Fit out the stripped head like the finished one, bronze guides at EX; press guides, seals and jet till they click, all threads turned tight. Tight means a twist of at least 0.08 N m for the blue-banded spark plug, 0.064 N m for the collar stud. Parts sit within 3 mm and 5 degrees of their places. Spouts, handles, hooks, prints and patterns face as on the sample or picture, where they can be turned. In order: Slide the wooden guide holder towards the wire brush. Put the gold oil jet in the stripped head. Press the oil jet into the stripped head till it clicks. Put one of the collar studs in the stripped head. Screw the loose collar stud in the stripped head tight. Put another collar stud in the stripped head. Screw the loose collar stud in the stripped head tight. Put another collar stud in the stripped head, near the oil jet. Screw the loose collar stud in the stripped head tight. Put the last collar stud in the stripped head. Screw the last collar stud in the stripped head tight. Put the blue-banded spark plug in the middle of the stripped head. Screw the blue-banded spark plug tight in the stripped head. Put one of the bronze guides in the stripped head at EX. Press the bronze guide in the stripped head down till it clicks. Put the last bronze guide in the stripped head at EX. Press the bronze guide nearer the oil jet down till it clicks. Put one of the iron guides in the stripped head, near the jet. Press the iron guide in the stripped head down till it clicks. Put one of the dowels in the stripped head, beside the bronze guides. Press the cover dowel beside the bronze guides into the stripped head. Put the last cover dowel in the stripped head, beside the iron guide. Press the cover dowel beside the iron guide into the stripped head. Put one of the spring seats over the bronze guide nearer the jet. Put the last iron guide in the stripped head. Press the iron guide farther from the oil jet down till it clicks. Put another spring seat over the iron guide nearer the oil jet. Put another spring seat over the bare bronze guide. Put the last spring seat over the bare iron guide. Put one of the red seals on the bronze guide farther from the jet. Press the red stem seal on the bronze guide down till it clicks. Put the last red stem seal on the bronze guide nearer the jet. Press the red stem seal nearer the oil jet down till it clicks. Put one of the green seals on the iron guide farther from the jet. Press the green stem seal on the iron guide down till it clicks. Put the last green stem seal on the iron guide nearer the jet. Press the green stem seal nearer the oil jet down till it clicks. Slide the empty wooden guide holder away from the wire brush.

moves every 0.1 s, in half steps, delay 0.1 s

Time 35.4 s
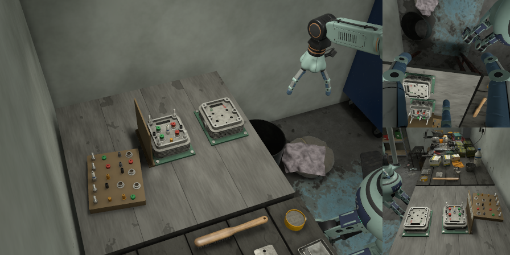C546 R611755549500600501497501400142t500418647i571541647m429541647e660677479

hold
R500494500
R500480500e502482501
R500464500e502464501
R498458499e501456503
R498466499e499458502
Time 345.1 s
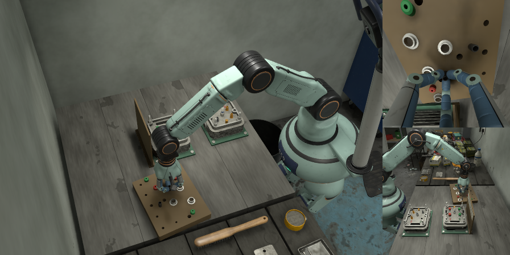C546 R481809470500600500403500525007t500487646i508505646m489506646e549702500

R508484512
R517466526
R535458548500496500500
R548462569500494500500
R555468582496492499500
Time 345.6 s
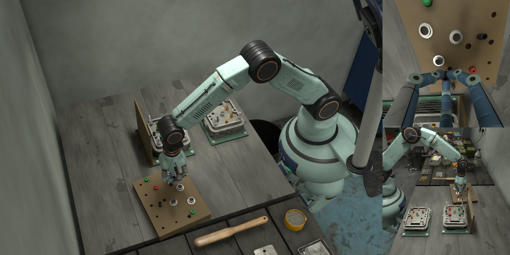C546 R486803478500600500403500523007t500487646i508505646m489506646e553695504

R556472585491490496500
R556474585489488496500
R558476586487488495500
R558476586487488495500
R556474585487488495500
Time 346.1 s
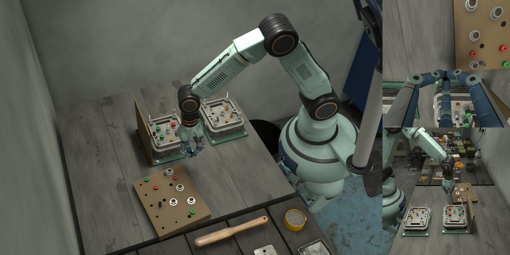C546 R502795502503599490401504513007t500487646i508505646m489506646e566681517

R556474585487488495500
R556476585484488496500
R556476585484488496500i494496497m507495496
R556476585486488497500
R556476585486488497500
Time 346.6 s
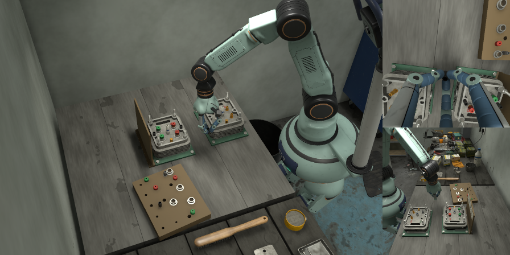C546 R518788525507597476400508500007t500487646i509505646m489506646e578673527

R555478584486488497500
R556482587490488498500
R558488586494488500500
R558500586497488501500
R556512585499486502500
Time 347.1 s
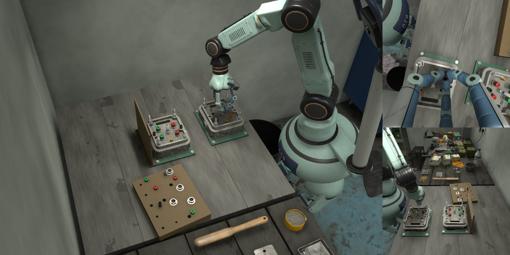C546 R535784548511594467401507489007t500487646i509505646m489506646e585670534

R551534577499486502500
R544554563501488503500
R529554542
R513544520
R503526508503498499500
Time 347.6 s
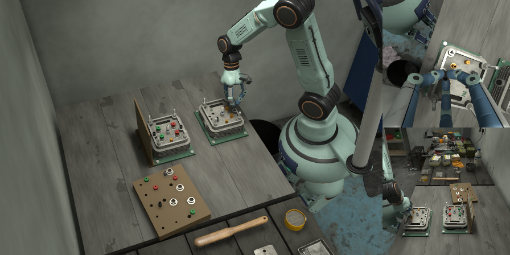C546 R546794565511594467402505479007t500487646i509505646m489506646e581672542

hold
R500500500500500500500
hold
R500500500
R501506498
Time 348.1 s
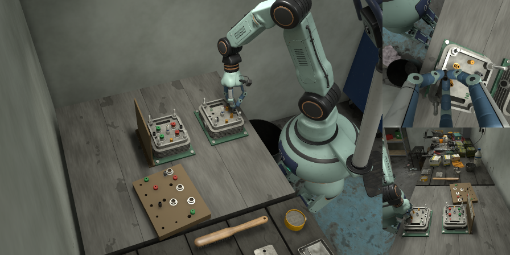C546 R546797565512594468402505479007t500487646i509505646m489506646e580674544

R501510498
R501508498
R500506500
R499504502
hold
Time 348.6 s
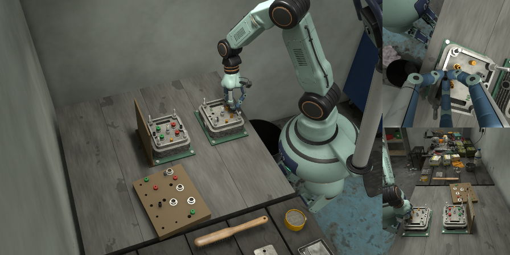C546 R546798565512594468402505479007t500487646i509505646m489506646e579674545

R499500502504500501500
R500500500509500504500
R501500496519500507500
R502498494526500510500
R505498493530500510500
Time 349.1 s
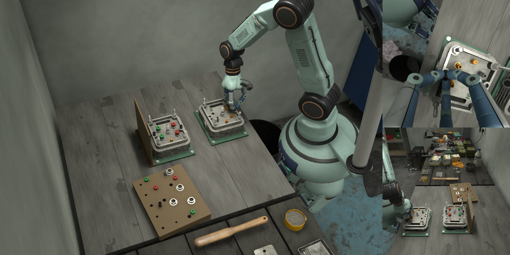C546 R546799565508597477402503479007t500487646i509505646m489506646e581672542

R504500491530500510500
R503502493528500511500
R502502494526500510500
R501502496517500507500
R501502496509500504500
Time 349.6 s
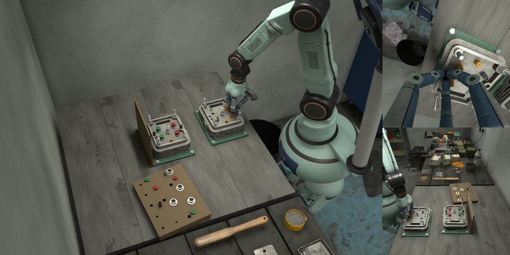C546 R547799564498600503402499480007t500487646i509505646m489506646e591668532

hold
hold
hold
Rt500509496i490492493m511493493
Ri490493494m511493494
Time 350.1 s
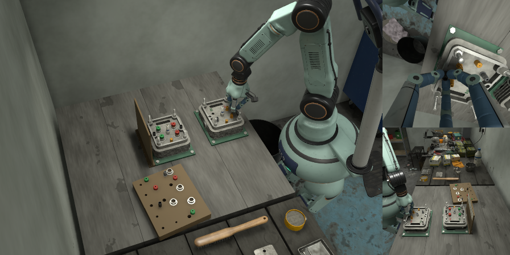C546 R547799563497600506402498480007t500487646i509505646m489506646e592668530

R501500503t500503499i497498498m504498498
Rt500499500i501501500m499501500
Rt500497500i503502500m497502500
hold
hold
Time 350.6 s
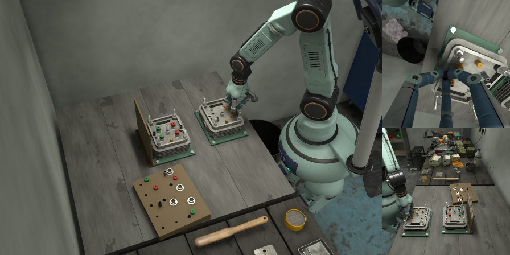C546 R547799564497600506402498480011t500485646i511505646m488507646e592668531

Rt500501500i503502500
Rt500501500
R501498503t500500501
R501490503498500499500i501501501
R500484500496500499500t500499500m499501500
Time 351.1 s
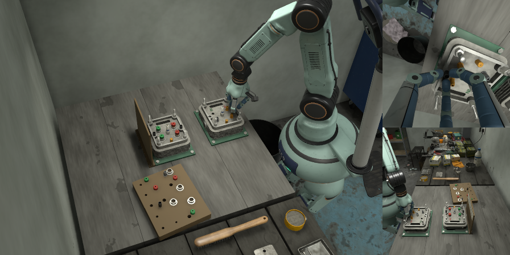C546 R547799564497600505402498480015t500485647i514507646m487508646e592668531

R498482499493500495500t500499500
R497482501491500494500
R499490502
hold
hold
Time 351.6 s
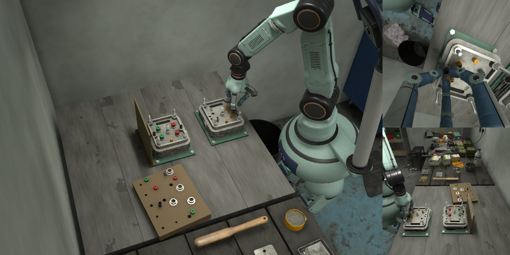C546 R547795564500600500402500480017t500484647i514508647m486508646e593667530

Rt500505500i495497500m504498500
hold
Rt500505500i495497500
Rt500505500i495497499m504498500
Rt500505500i495497500m504498500
Rt500505500i495497500m504498500
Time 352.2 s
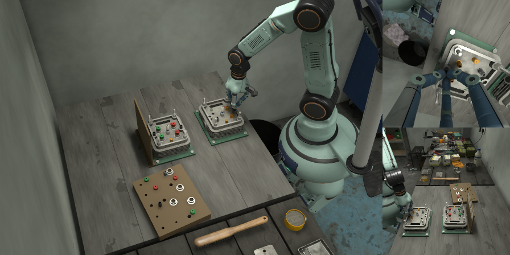C546 R547795564500600501402500480004t500490647i508504647m490506646e593667530

Rt500505500i496498500m504497500
Rm504497500
R500504500t500503499i496498498m502499499
R500512500t500506497i493495496m505497497
R500516500i493496496
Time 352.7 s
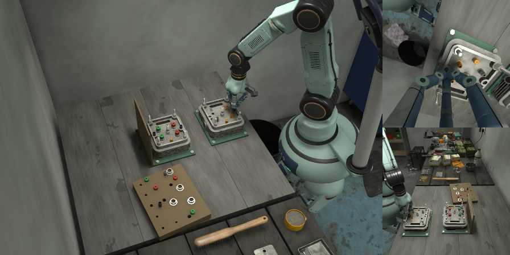C546 R547796564500600501402500480000t500493648i506504648m493505647e593667530

R500516500t500506497i493495496m506496497
R500516500i492495496
R502520501t500510495i487492493m511493494
R501524503t500515492i481489488m517490489
R501528503t500515491i480488487m517490488
R501530503
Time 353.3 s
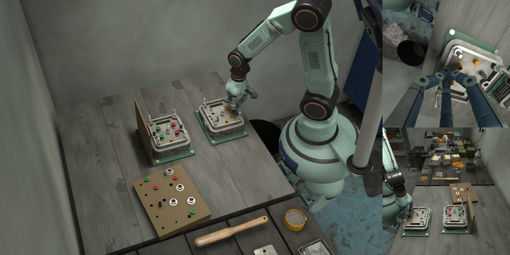C546 R547797564499600500402499480000t500495647i505504647m493504647e591668531

hold
hold
R498496499
R493466491t500514492i481488488
R477444465500504500500t500508495i488492492m511494493
R460442439500508500500t500496499i501500497m499500498
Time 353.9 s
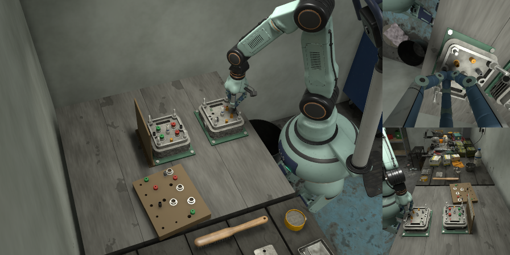C546 R545792562500600500402500480000t500494647i505504647m494504646e594667530

R447464423500512500500t500488500i510505499m491505500
R442486414498516499500t500488500i511506500m490506501
R441500412498518499500
R439506409498520499500
R439510409498520499500i502501500m499501500
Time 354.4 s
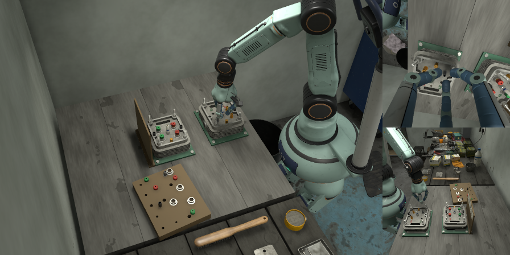C546 R531786540500600501400500494020t500481647i515509647m484509647e596667526

R439514409499518502500
R441516412499518502500
R441516412497520501500
R439518409497520501500
R439518409499518502500
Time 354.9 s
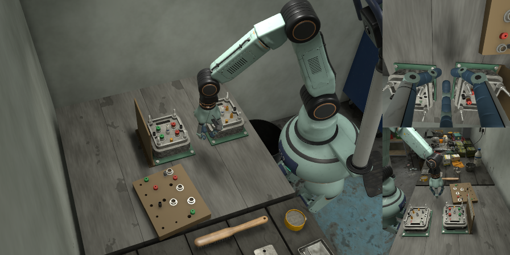C546 R514790515500600501401500513022t500481647i516510647m484509647e582672522

R441518412500518500500
R441518412497518501500
R441518412497520501500
R439518411499520502500
R439520411499518502500
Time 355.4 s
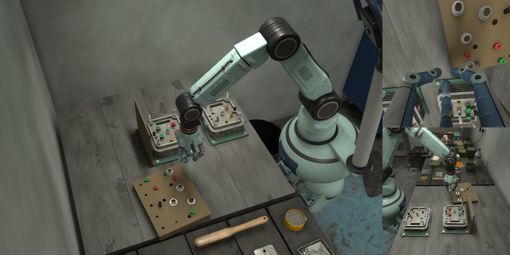C546 R498794490501600501405501530022t500481647i516510647m484509647e567681513

R441520412499518502500
R441518412497518501500
R439518411497518501500
R442520414500520500500
R445522418500518500500
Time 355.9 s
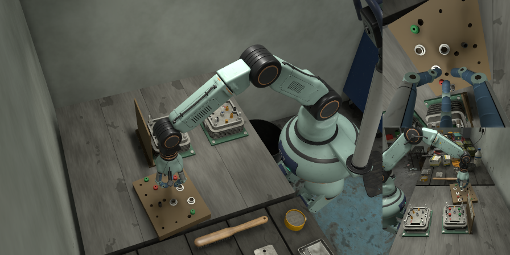C546 R482799466501600500412500547022t500481647i516510647m484509647e553697501

R458524438499512502500
R473524461
R488514482
hold
R500500500
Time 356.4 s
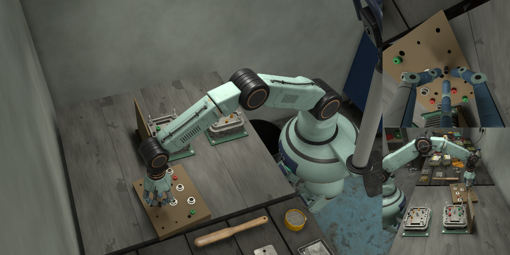C546 R474804453500600500415500553022t500481647i516510647m484510647e545713492

hold
R500502500
R499512502
R499524502
R500526500
R500520500
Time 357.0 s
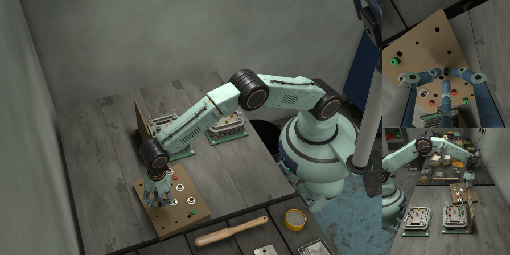C546 R473807454500600500415500553022t500481647i516510647m484510647e545714492

hold
hold
R500500500t500505500i496497500m504497500
hold
Rt500505500i495497500m505497500
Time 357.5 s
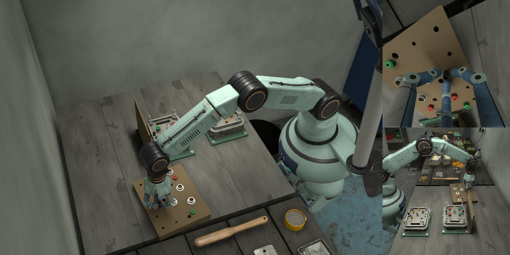C546 R473809454500600500415500553020t500482647i516509647m484509647e544715492

Rt500505500i495497500m505497500
Rt500505500i495497500m505497500
Rt500503500i497499500m503498500
Rt500503498i495497497m505497497
Rt500506496i491495494m509495494
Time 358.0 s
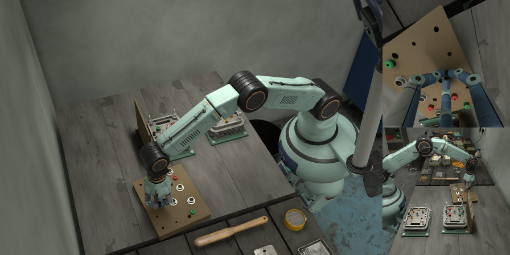C546 R473809454500600500415500553009t500488647i511506648m489506648e544715492

Ri491495494
hold
hold
R507484514
R515468532
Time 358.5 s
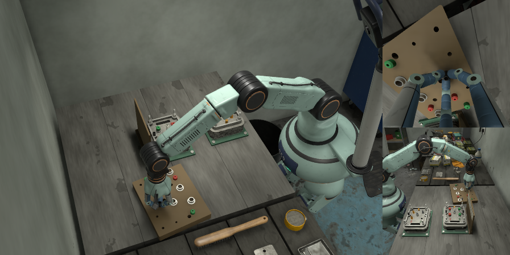C546 R474809454500600500415500553007t500488646i510505646m490506647e544715492

R526460560
R536464581498500499500
R542466594494502498500
R545468598491502496500
R543470597487500495500
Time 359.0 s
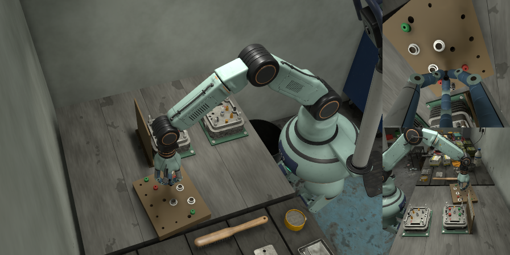C546 R483799474500600497416502554007t500488646i510505646m490506647e552698502

R543472597486500492500
R543472597486500492500
R543472597485500494500
R541472596485500494500
R543474597486500492500
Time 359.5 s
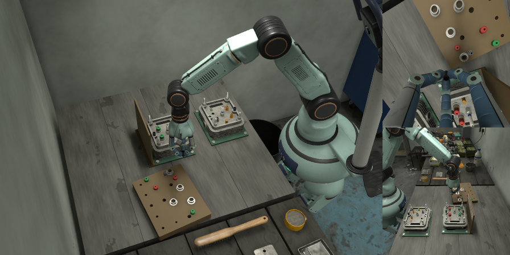C546 R495792500505598482416514552007t500488646i510505646m490505647e562683518

R542478599488500493500
R542484599487500495500
R544494600487500495500
R544502600488500493500
R545512598
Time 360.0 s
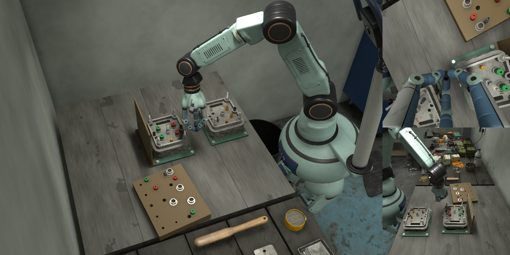C546 R507787527510595469417525550007t500488646i510505646m490505647e569678530

R543518597
R544522595
R540526587
R529532561500498500500
R516534535
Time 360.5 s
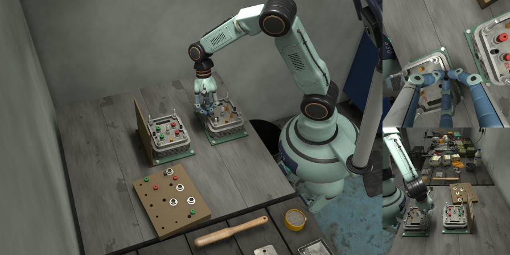C546 R519793553512594467417527549007t500488646i510505646m490505647e570678540

R505522515
hold
hold
hold
R501502498512500498500
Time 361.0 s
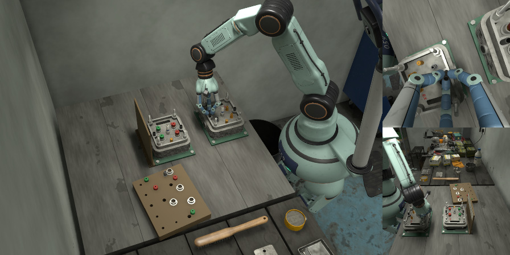C546 R520797556512594467417527548007t500488646i510505646m490505647e567680543

R501506496519498495500
R501506496
R500506500505500498500
R500504504
hold
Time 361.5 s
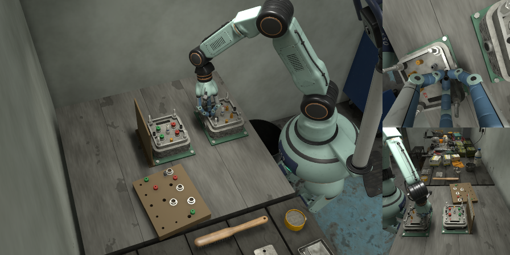C546 R520798556514596476417525550007t500488646i510505646m490505647e568680541

R499500502504500501500
R500500500507500503500i492497496
R501500498517498507500
R502500494527498509500
R505500493530500510500
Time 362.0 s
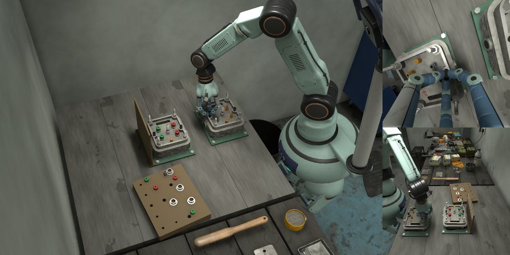C546 R520799556511598486416517552007t500488646i511506646m490505647e569678539

R503500493528500511500
R503502493527498509500
R505502493525498508500
R502504494517500507500
R501504498509500504500
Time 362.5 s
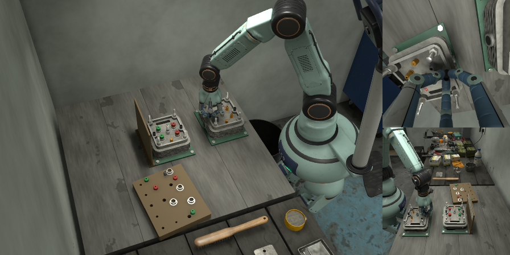C546 R521799554502599510415496553007t500489646i511506647m490506647e576674531

hold
hold
R502500501
R501498503498500499500
R500498504489500496500
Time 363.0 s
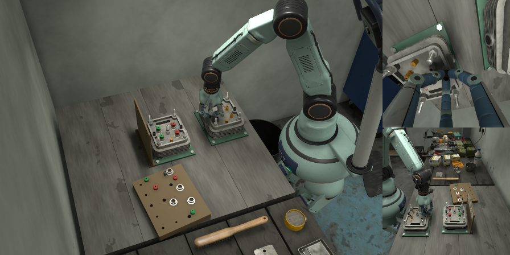C546 R521799554501599513415494553007t500489646i511506647m490506646e577673530

R498496506478502491500
R497496507468502487500
R495496507466500488500
R495496507465500490500
R497496507466502488500
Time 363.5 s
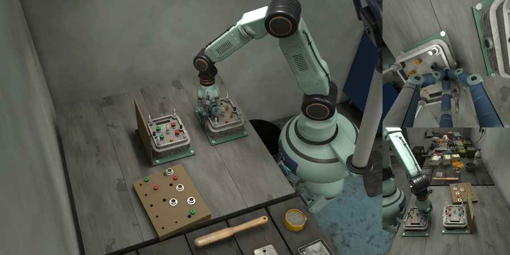C546 R520798555510599489416515552007t500489646i511506647m490506646e573676536

R499498504479502494500
hold
hold
R500500500
hold
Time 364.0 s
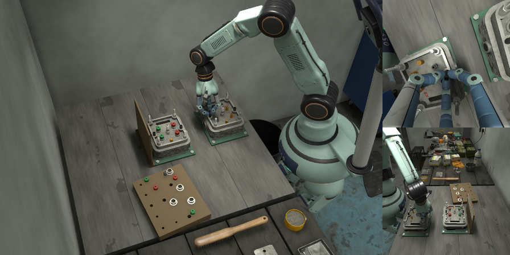C546 R520797555514596476417524550007t500489646i511506647m490506646e569679540

hold
R500502500497500503500
R501506503493500506500t500505498i491496495m509496495
R501508503
hold
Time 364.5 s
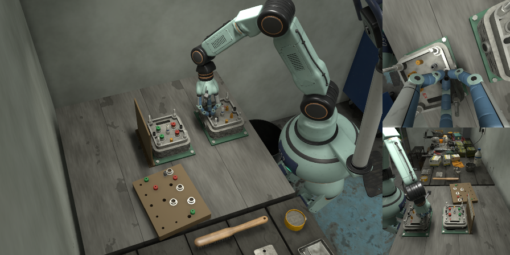C546 R520798556511596473417524550007t500488646i511506646m490506646e568679541

R500502500
R499502502
R499502502504500501500
R499500502507500503500
R503500497517500507500
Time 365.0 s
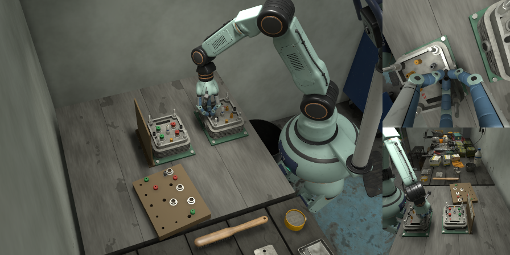C546 R520799556510596475416522550007t500488646i510506646m490506646e568679541

R504500495527500509500
R505500493530500510500
R503502493528500511500
R503502493526500510500
R503502493525500508500
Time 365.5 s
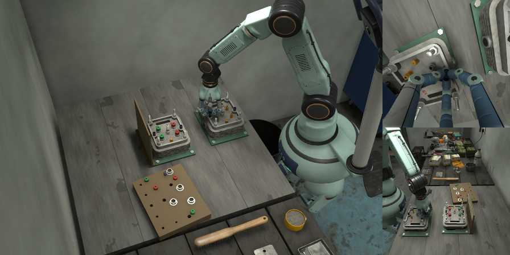C546 R521799555501600498415502553007t500488646i511506646m490506646e575675534

R502504494517500505500
R501504498507500503500
R500502500504500501500
hold
hold
